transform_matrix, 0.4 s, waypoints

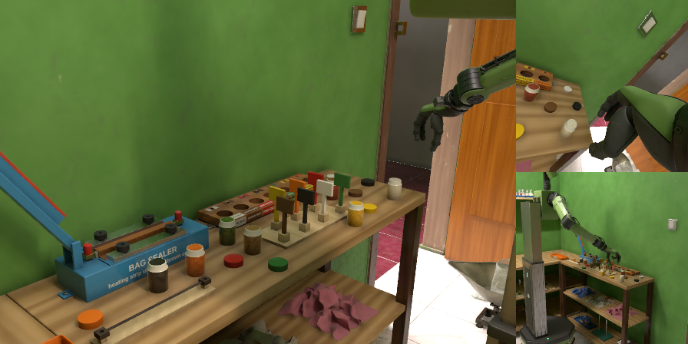R 373 -558 988, 18 -12 -98, 83 -51 21, 49, tips 15 14 124, 24 78 125, 6 78 125, -10 40 66. Base. Camera -227 704 1320, 66 -68 -30, -71 -70 1
matrix: 0.525 0.832 0.176 0.373 0.851 -0.511 -0.124 -0.558 -0.013 0.215 -0.977 0.988; gripper: 0.049; thumb: 0.015 0.014 0.124; index: 0.024 0.078 0.125; middle: 0.006 0.078 0.125; ring: -0.010 0.040 0.066
base: 0.000 0.000 0.000

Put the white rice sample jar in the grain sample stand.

matrix: 0.833 0.546 0.086 0.421 0.553 -0.825 -0.119 -0.562 0.006 0.147 -0.989 0.950; gripper: 0.050; thumb: 0.015 0.014 0.125; index: 0.024 0.080 0.125
